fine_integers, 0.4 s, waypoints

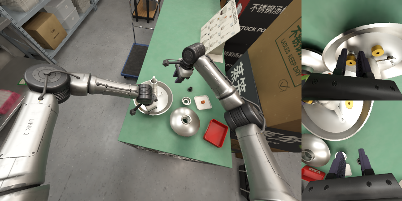R 621 -124 189, -4 19 -98, 98 20 0, 33. L 483 18 92, 9 -17 -98, 87 50 0, 24. Base. Camera 221 4 714, 43 3 -90, 6 -100 0
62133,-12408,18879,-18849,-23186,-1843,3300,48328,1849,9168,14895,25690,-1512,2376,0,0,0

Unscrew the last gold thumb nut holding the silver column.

62135,-12408,18882,-18850,-23185,-1843,3300,47868,1278,9172,6924,28681,-713,25,-2,-5,-3
